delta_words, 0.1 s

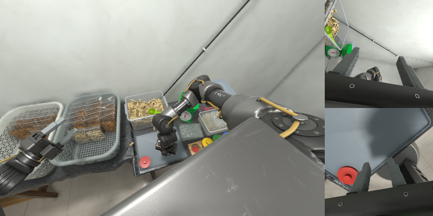R 22 737 239, 0 100 0, 97 0 -26, 34. L -374 427 241, 49 0 87, 0 -100 0, 75. Base. Head -30 52. Camera 838, 0 79 62, 100 0 0

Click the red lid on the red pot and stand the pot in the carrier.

R left 53 down 2 near 15 tipaway 0 L right 0 B500500500
